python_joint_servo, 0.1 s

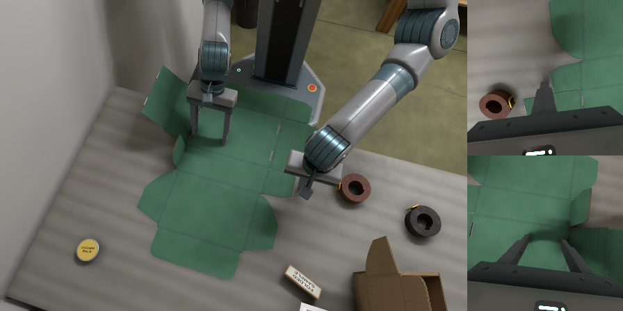R joints 8 -4 -16 92 -7 -81 16, 576 -103 818, 35 0 -94, 0 -100 0, 84. L joints 40 17 -47 62 39 -85 29, 658 196 829, 0 0 -100, 0 -100 0, 0. Torso joints 935. Base. Camera 962 92 1686, -36 -11 -92, -29 96 0
right.servo_j([0.140, -0.070, -0.285, 1.598, -0.127, -1.406, 0.281])
right.gripper.move(0.084)
left.servo_j([0.703, 0.292, -0.826, 1.086, 0.674, -1.475, 0.512])
left.gripper.move(0.000)
torso.move(0.935)
base.move(0.000, 0.000, 0.000)

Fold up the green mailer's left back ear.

right.servo_j([0.142, -0.069, -0.283, 1.570, -0.125, -1.388, 0.283])
left.servo_j([0.707, 0.287, -0.827, 1.072, 0.672, -1.471, 0.508])
